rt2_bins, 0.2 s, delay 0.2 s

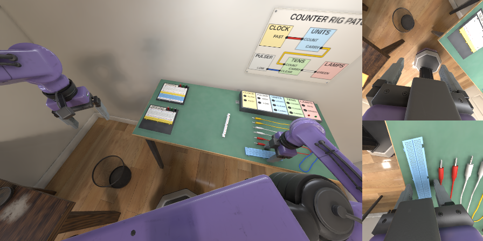R 215 -476 842, 0 0 -100, 90 -44 0, 57. L 460 220 1046, 0 0 -100, 10 -100 0, 94. Camera 119 -20 1419, 55 -15 -82, -27 -96 0

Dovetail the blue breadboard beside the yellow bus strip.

0 128 128 128 128 128 128 101 128 128 128 128 128 128 0
